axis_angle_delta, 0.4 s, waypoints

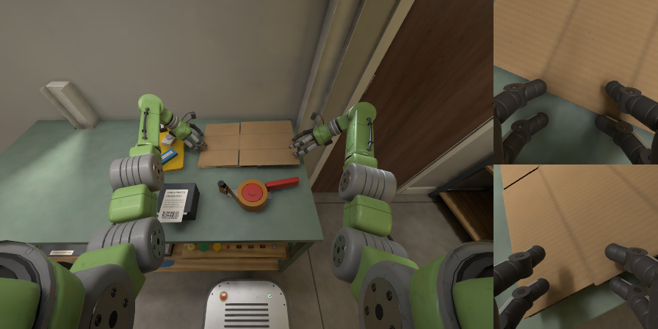R 649 -213 917, 9 72 -69, 88 -38 -29, 55, tips 18 -36 146, 18 36 147, -18 42 146, -18 -36 147. L 711 218 884, 20 -48 -85, -93 -37 -1, 55, tips 18 35 147, 18 -35 146, -18 -35 147, -18 28 145. Base. Head 0 52. Camera 110 0 1482, 61 0 -79, 0 -100 0

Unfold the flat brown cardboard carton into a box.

right position: 0.1 0.2 4.2; rotation: 0.73 -0.03 0.69 1.1; thumb: 0.0 0.0 0.0; index: 0.0 0.0 0.0; middle: 0.0 -1.6 0.0; ring: 0.0 0.0 0.0
left position: 0.0 -1.0 -0.1; rotation: -0.96 -0.27 -0.03 4.8; gripper: 5.5; index: 0.0 0.0 0.0; middle: 0.0 0.0 0.0; ring: 0.0 2.1 0.2
base: 0.0 0.0 0.0
head: -0.2 -0.1
